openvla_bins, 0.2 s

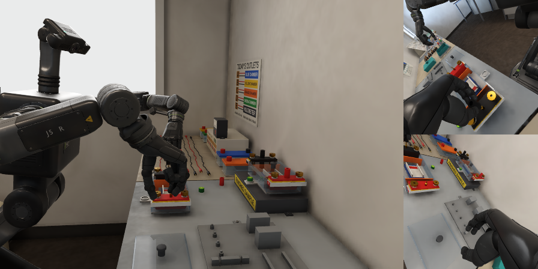R -83 124 655, -3 98 19, 80 -10 60, 33, tips 15 22 124, 24 70 125, 7 71 125, -10 40 66, -21 39 59. L -130 88 1173, -2 98 19, 12 -19 97, 9, tips 15 -35 124, 24 -59 125, 6 -59 125, -10 -42 56, -22 -42 51. Base. Camera 442, 3 -98 -19

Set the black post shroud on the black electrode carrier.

128 128 128 128 128 128 88 128 128 128 128 128 128 128 128 128 128 128 128 128 128 128 128 133 129 128 129 128 0 128 128 128 128 128 128 128 128 128 128 128 128 128 128 128 128 128 128
